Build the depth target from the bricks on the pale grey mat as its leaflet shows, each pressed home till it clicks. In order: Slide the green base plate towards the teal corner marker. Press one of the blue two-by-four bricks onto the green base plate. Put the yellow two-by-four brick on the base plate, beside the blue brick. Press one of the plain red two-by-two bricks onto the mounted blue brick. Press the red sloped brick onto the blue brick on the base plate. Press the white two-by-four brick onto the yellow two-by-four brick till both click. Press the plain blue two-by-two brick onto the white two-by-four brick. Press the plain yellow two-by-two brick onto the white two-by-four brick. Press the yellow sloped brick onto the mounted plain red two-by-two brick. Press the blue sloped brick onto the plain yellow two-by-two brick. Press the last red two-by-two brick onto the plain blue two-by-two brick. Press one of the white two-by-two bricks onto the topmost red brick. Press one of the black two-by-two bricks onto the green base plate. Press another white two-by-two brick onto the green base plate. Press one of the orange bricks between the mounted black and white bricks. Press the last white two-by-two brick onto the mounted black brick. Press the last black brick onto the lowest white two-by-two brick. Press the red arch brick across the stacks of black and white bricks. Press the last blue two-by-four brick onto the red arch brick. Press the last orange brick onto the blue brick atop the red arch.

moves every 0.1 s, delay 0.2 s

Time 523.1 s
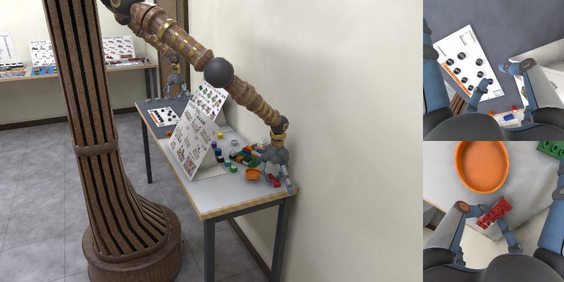C527 R575709568499600500594500535029t500475679i645500658m500524680r355500658e506571527 L439685794500600500571500571040t500530679i646500657m500470678r354500657e359548789

R499491499t500522485i495500504m500466476r507500506e504493498
R498483501500499499500t500531478i492500506m500455464r508500506e505487493
R494476508500497499500i492500506m499458468r508500506e504484489
R486474517500495500500i492500506r508500506e505483490
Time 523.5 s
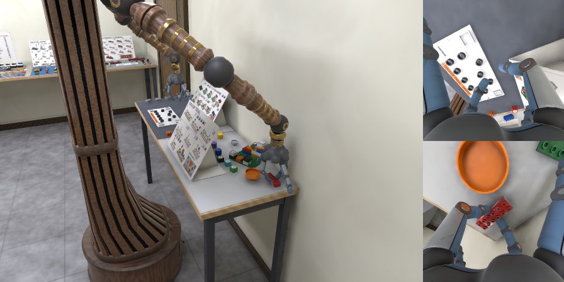C527 R575706568500600500594500535025t500477678i642500660m501521678r359500661e507567525 L439686794500600500571500571040t500530679i646500657m500470678r354500657e359548789

R476478529500492501500t500530480i492500505r508500505e506485495
R469483540500489501500i492500505r508500505e507490502
R467488544500488501500i492500505m500458468r508500505e508494508
R467491545500488501500i493500504r508500505e509496513
